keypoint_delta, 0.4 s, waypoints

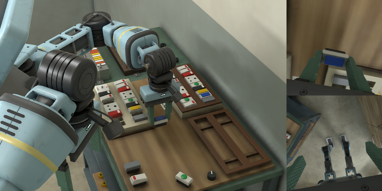R -123 575 539, 0 100 0, -34 0 -94, 110. L 38 840 990, 0 100 -1, -93 0 -36, 44. Base. Camera 934, -1 60 80, 100 2 0

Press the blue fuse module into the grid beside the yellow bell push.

R500500500 L440500569509501503490501495 B500500500
